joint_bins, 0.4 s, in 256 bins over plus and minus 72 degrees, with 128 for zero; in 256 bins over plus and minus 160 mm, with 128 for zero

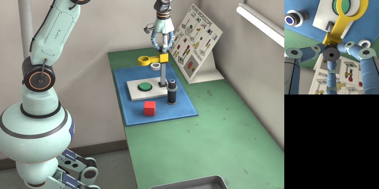R joints -9 19 80 -1 72 -74, 512 82 224, 0 1 -100, 11 99 1, 27, tips 0 -22 146, 19 9 146, -18 11 146. Torso joints 249. Base. Camera 160 -1113 852, 16 80 -58, 97 -22 -3

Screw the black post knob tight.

128 128 128 128 128 218 22 128 128 128 128 129 128 128 128 127 128 128 128 128
